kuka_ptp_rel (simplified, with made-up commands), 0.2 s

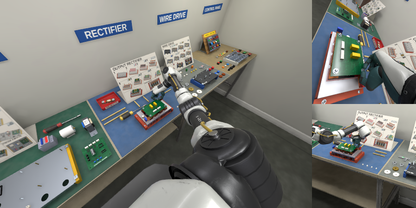R joints 38 38 53 70 -90 -80, 508 -445 81, 4 7 -100, 49 87 9, 2, tips 18 33 106, 19 56 108, 7 44 73, -10 40 65, -21 39 59. Torso joints 447. Base. Head -40 48. Camera 53 -56 698, 51 -43 -74, -64 -77 0

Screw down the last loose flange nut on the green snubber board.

PTP_REL {A1 -8.82, A2 2.59, A3 11.88, A4 1.84, A5 8.90, A6 14.81}
GRIP(0.0)
SET_thumb({thumb_x -0.1, thumb_y 2.0, thumb_z -1.3})
SET_index({index_x 0.2, index_y -2.0, index_z -0.7})
SET_middle({middle_x 0.0, middle_y 0.0, middle_z -1.0})
SET_ring({ring_x 0.0, ring_y 0.0, ring_z -1.0})
SET_little({little_x 0.4, little_y 0.0, little_z -1.5})
